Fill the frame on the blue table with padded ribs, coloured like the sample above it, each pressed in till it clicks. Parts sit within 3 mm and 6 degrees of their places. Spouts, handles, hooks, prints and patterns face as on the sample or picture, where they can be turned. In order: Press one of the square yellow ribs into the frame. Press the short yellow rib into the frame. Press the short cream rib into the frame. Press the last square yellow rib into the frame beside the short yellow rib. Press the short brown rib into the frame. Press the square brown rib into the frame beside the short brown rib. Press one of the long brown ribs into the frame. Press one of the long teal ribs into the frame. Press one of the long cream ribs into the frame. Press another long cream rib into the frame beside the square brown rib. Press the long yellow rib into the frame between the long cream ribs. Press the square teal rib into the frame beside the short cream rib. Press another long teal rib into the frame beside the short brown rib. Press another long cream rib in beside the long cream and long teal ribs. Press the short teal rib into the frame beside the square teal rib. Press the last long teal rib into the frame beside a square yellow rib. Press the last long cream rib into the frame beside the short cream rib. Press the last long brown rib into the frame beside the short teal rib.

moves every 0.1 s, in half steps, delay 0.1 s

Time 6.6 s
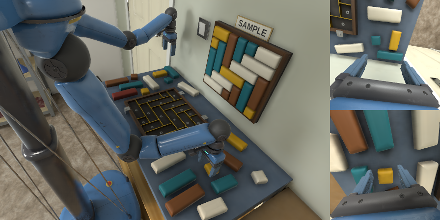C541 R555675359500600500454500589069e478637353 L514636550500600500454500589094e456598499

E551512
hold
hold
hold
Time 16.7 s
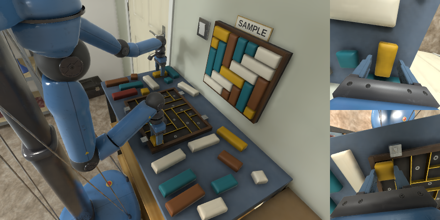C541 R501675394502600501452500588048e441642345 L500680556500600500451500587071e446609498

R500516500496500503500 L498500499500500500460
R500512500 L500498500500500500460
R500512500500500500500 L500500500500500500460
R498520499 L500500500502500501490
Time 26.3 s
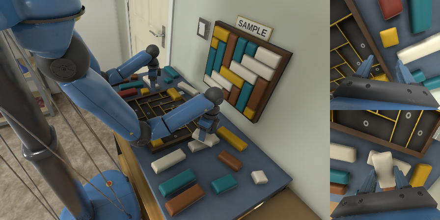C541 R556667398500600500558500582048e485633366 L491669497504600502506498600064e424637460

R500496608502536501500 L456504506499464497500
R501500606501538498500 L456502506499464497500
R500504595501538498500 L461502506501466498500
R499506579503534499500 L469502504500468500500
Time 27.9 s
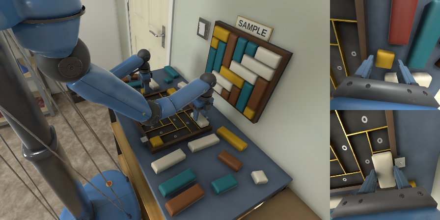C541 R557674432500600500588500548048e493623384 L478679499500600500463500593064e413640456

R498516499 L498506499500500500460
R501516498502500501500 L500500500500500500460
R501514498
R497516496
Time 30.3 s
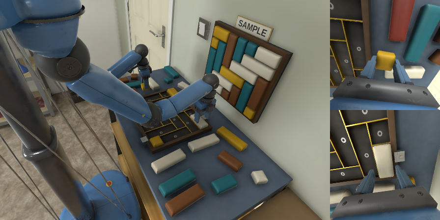C541 R560670426500600500586500551058e493623382 L479669499507600505462498592047e413641456

R544496412500488500500 L548492487500496500500
R545500409499488502500 L555500486496496503500
R545502409498490499500 L557500487496494503500
R545502409498490499500 L556502488496494503500
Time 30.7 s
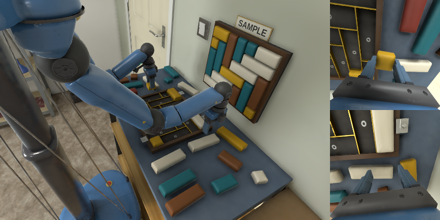C541 R570669404500600500581500559071e498624373 L491666495506600504458499591047e421638459

R544500408500488500500 L554502488495496504500
R544500408500488500500 L555500486495496506500
R543502410498490499500 L555500486496496507500
R540504419498490499500 L549500487497496505500
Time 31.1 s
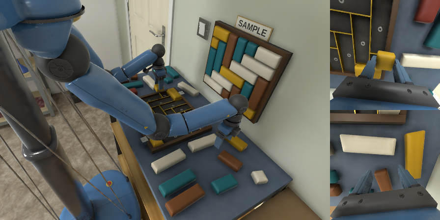C541 R580670384500600500576500565071e503622365 L503667493501600501455500589047e433634462

R533504432500490500500 L542498488498496504500
R521502455500492500500 L527500492499496502500
R510500476 L513500496
R503498490498498499500 L504500500
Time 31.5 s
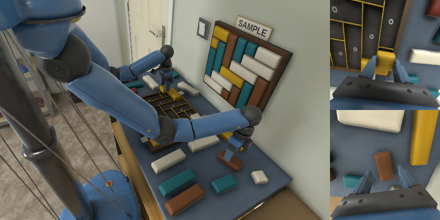C541 R585671374500600500572500570071e506620361 L509667491499600500453499588047e438631462

hold
hold
hold
R502514501 L500508500
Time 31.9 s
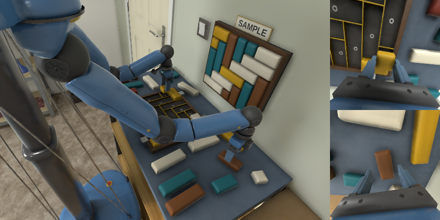C541 R585671373500600500571500570071e507620360 L510667491500600500453500588047e439631462

R502530501501498498500 L498518499
R499538502 L497526501
R497538501 L497528501
R499528502 L498526499
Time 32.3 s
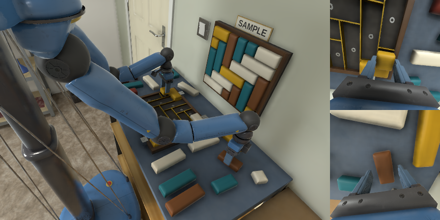C541 R585678373500600500571500571071e506620360 L510672491500600500453500588047e437632462

R500516500500500500460 L498522499
R500506500500500500460 L500518500
R500502500500500500460 L500514500
R500500500500500500460 L498512499
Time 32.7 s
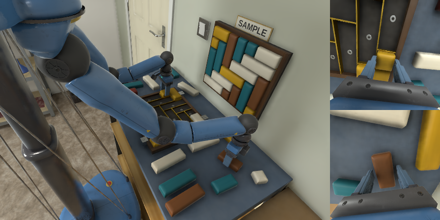C541 R585681373500600500571500571049e506620360 L510677491500600500453500588047e437632462

R500498500500500500460 L496514498
R500498500500500500490 L496526498
R500500500500500500490 L494538499498500499500
R502502501500500500490 L492542498
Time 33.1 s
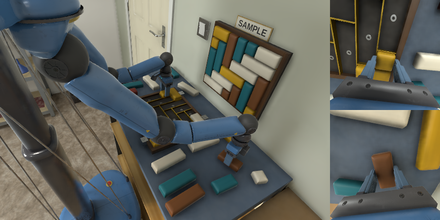C541 R585680373501600500571499571048e506620361 L510677491501600501452500588048e437632462

L492542498499500502510
L496522500
L498502499
L502494501
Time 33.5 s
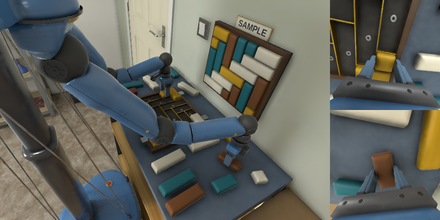C541 R585681373500600500571500571048e506620360 L509678490501600500453500588057e436633461

hold
hold
hold
hold
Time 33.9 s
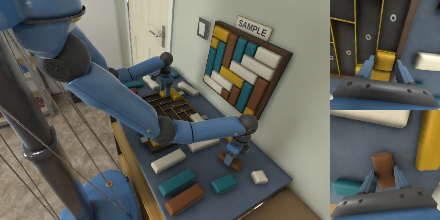C541 R585681373500600500571500571048e506620360 L509677491500600500452500588058e436633461

hold
R501500503
hold
hold
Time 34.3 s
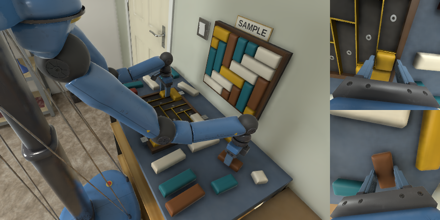C541 R586681373500600500571500571048e506620360 L510677491500600500453500588058e436633461

hold
hold
R498498499 L498498499
hold
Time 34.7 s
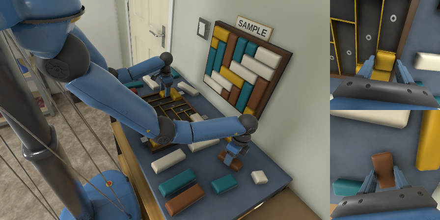C541 R585680373500600500571500571048e506620360 L509677491501600500452500588058e436633461

hold
R500490500 L500494500
R498480499 L499486502
R498464499 L495476504
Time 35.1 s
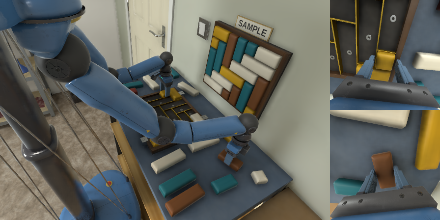C541 R586679373501600500571499571048e506621360 L510676491500600500453500588058e436633461

R495454502500498500500 L489470508500502500513
R480448508502488501500 L477472517499506502500
R464452517502478501500 L466480530499508502500
R442466528501472498500 L457488539500510500500
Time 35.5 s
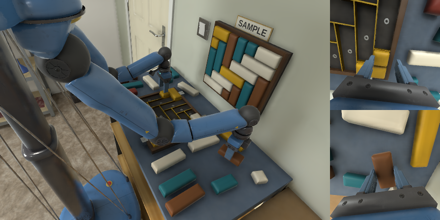C541 R583669374501600501566499575048e505622360 L506670494500600500455500589058e436632462

R423482539502470496500 L450496544500510500500
R413494545504468497500 L445500548500510500500
R409500545503466499500 L447498549500510500500
R409506545501466498500 L448502547500508500500
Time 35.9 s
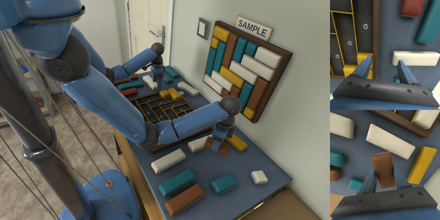C541 R566665383503600503547496588048e493630362 L495669504500600500462500593071e430634465

R411510546501468498500 L449504546500508500500
R411506546505468496500 L449504546502510501500
R409498545505468494500 L448504547502510501500
R407496544504466493500 L448502547500510500500
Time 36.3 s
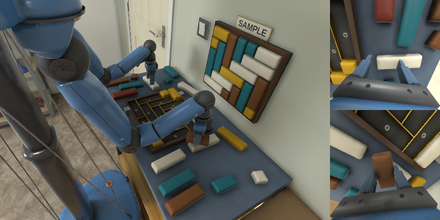C541 R546667393505600506523493597048e476637362 L484670514500600500469500595071e425636467

R409496545504466493500 L448500547500510500500
R411498546503468495500 L448500547502508501500
R411498546502468496500 L448500547502508501500
R411500546501466498500 L448500547502510501500
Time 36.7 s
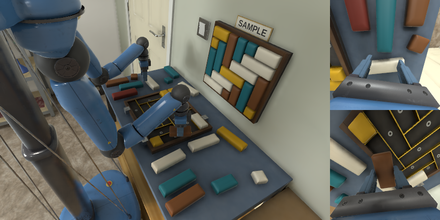C541 R526666403509599509497491600048e461641359 L472670525501600500475500597071e420636469

R412500544501466498500 L448500547500510500500
R411500546499468497500 L448500547499508502500
R413500545499468497500 L451498547499508502500
R422500541499468497500 L455498542502510501500
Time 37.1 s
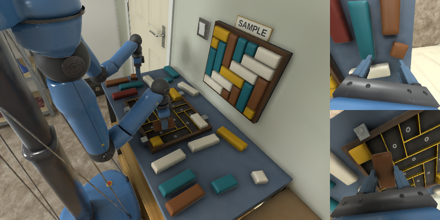C541 R504666414509599511469492595048e451642354 L460670537500600499483501599071e417636474

R434500535498470499500 L462500534502510501500
R456500524498478499500 L475500523500506500500
R477500513500486500500 L486500513500504500500
R493500505500492500500
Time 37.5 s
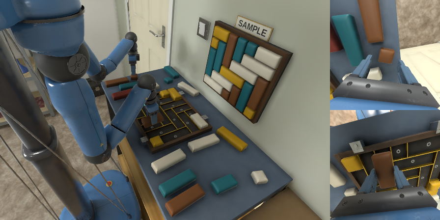C541 R494666420508599511454494589048e449642353 L454670542500600500488500599071e415635476

R499500502
hold
hold
hold
hold
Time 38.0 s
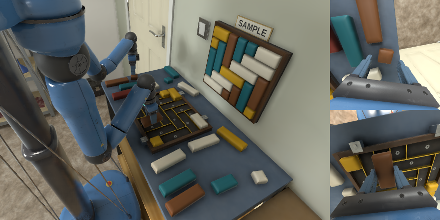C541 R493666420508599512452494587048e449642353 L454670542500600500489500599071e415635476

hold
R500500500
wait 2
R501506503499500502500 L502514501
R501516503495500504500 L503528504
R501526503492500507500 L503538504
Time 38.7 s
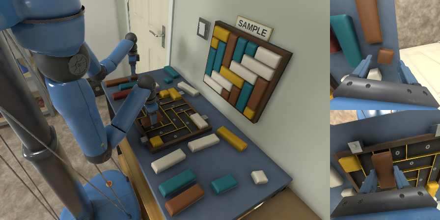C541 R493667420507599511452494587048e449642353 L454673542500600500489500599071e415635476

R502536501489500508500 L502540501
R502534501490500506500 L500530500
R502528501491500504500 L500516500500498500460
R500522500494500503500 L500504500500498500460
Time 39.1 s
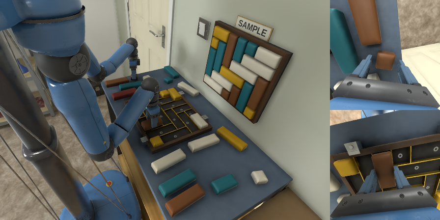C541 R494674421502600503452498588048e451642356 L454680543500600500489500599071e415636475

R500518500495500504500 L500500500500500500460
R500516500
R500512500 L500500500500500500460
R497520496 L500500500500500500490
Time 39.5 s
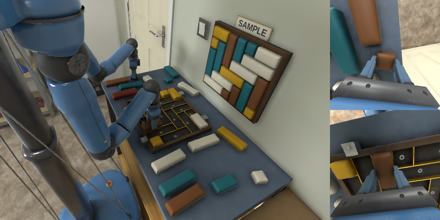C541 R494677421500600500452499588048e452642357 L454680543500600500488500599048e415636475

R497530496 L500500500500500500490
R497532496 L502500501500500500490
R497532496500500500510
R498518499
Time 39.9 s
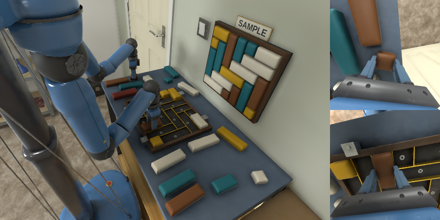C541 R494678421500600501452500588048e452642357 L454680543500600500488500599048e415636475

R500502500 L504500502
R500498500
hold
hold
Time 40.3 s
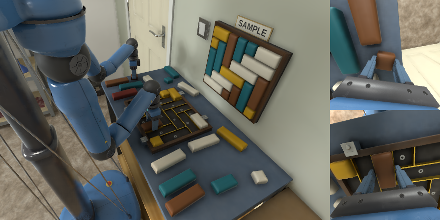C541 R494678421500600500452500588058e452642357 L454680543500600500488500599048e415636475

hold
R500498500
hold
hold
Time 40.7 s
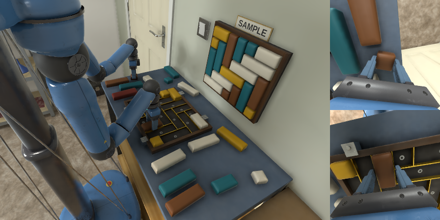C541 R494677421500600500452500588058e452642357 L454680543500600500488500599047e415636475

hold
hold
R498492499 L498490499
R498486499503500499500 L498480499
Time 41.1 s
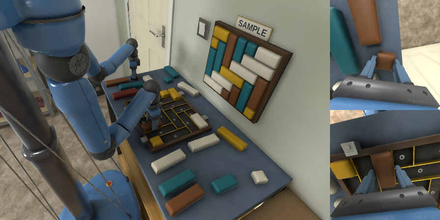C541 R494677421500600500452500588058e452642357 L454680543500600500488500599047e415636475

R503478495506500497500 L501464498
R506472485508500493505 L503452495503502499500
R512476468506500492500 L505448478506510497500
R519484451503498495500 L508452459511518492500
